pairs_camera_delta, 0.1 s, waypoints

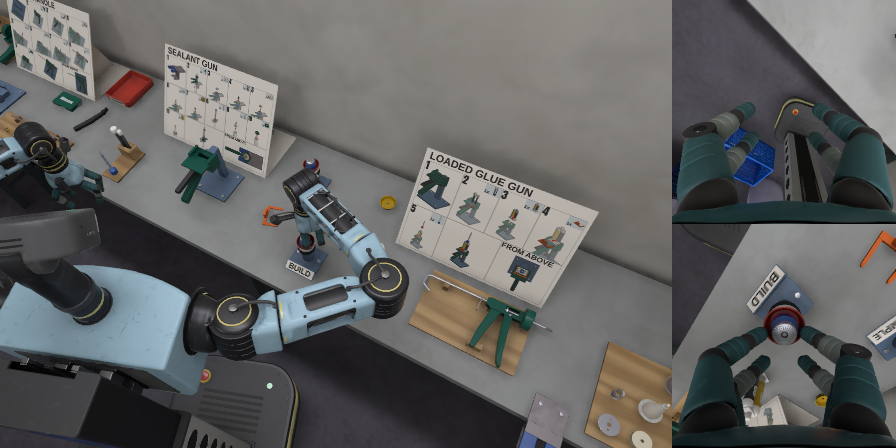R -65 31 1220, 5 52 85, -24 -82 51, 33, tips 18 -24 131, 19 24 131, -19 24 131, -19 -24 131. L -670 -74 1233, 5 52 85, 98 -19 6, 59, tips 19 37 131, 19 -38 131, -19 -37 131, -19 37 131. Base. Camera 1180, -5 -51 -86

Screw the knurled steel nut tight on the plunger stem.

R: position x=-6 y=-8 z=+5 rotation rx=-1.5 ry=-18.8 rz=-31.3 grip=-1 thumb thumb_x=+0 thumb_y=+0 thumb_z=+0 index index_x=+0 index_y=+0 index_z=+0 middle middle_x=+0 middle_y=+0 middle_z=+0 ring ring_x=+0 ring_y=+0 ring_z=+0 | L: position x=+0 y=+0 z=+0 rotation rx=+0.1 ry=-0.3 rz=+0.2 grip=-1 thumb thumb_x=+0 thumb_y=+0 thumb_z=+0 index index_x=+0 index_y=+0 index_z=+0 middle middle_x=+0 middle_y=+0 middle_z=+0 ring ring_x=+0 ring_y=+0 ring_z=+0 | base forward=+0 left=+1 turn_left=+0.0
